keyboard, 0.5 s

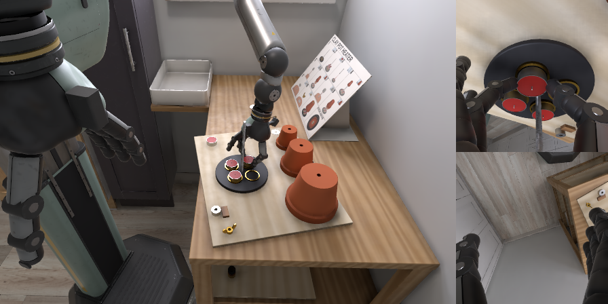R -156 233 207, 0 100 0, 30 0 95, 126, tips 0 -75 145, 23 74 147, 0 74 147, -23 74 147. L 76 593 677, -17 98 -12, 61 1 -79, 32, tips 0 26 145, 23 -77 145, 0 -24 146, -23 -78 145. Base. Camera 642, 1 64 77, 100 -1 0

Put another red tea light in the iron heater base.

L> f4 x13 thumb 0 14 4 middle 0 -19 7
